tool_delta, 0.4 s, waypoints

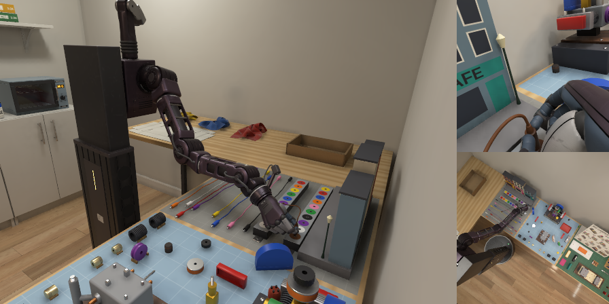R 195 442 617, 78 62 -10, -10 -4 -99, 2, tips 16 28 91, 15 48 92, 5 38 53, -9 36 47, -18 35 43. Base. Camera 490, 1 35 94, 100 -3 0

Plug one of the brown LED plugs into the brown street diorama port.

R495499502500494500498t502517490i504485490m500500500r500500500l500500500 B500500500
